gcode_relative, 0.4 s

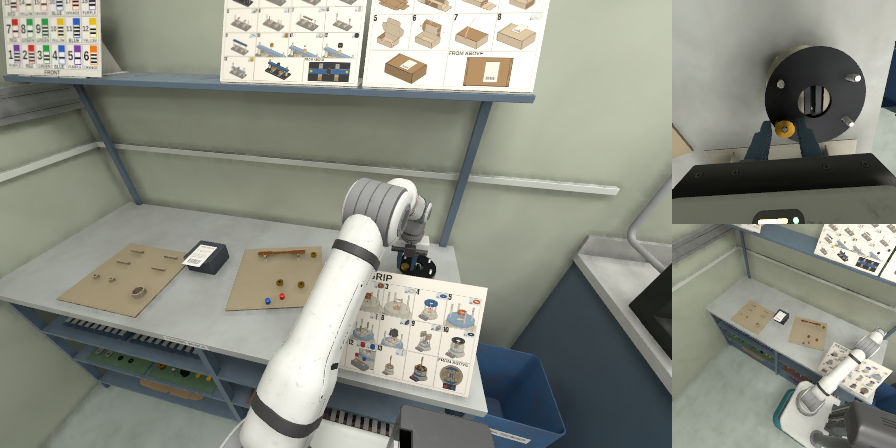R -147 -616 142, 0 0 -100, -100 0 0, 33. Base. Head -77 36. Camera -58 64 780, 18 -79 -58, -98 -22 0

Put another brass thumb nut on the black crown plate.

G91 G1 X8.7 Y1.7 Z29.5 A0.0 B0.0 C2.0 S32.8
